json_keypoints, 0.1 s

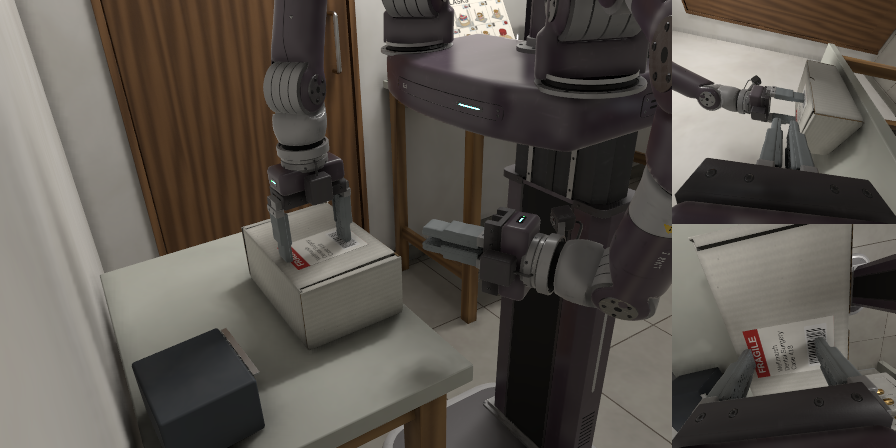R 386 22 960, -1 0 -100, -100 -2 1, 84. L 278 167 999, 45 -89 0, 0 0 -100, 11. Base. Camera 647 672 1346, -37 -81 -46, -89 45 -8
{"right": {"points": [387.3, 21.7, 1080.5, 437.8, 22.8, 959.8, 333.9, 20.4, 961.1]}, "left": {"points": [224.0, 274.0, 999.2, 278.1, 166.9, 983.4, 278.0, 166.8, 1014.4]}, "base": [0.0, 0.0, 0.000]}

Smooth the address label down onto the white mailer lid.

{"right": {"points": [387.0, 19.2, 1104.8, 438.7, 20.3, 984.7, 334.8, 17.9, 984.9]}, "left": {"points": [224.5, 274.0, 999.2, 278.6, 166.9, 983.4, 278.5, 166.8, 1014.4]}, "base": [0.0, 0.1, 0.000]}
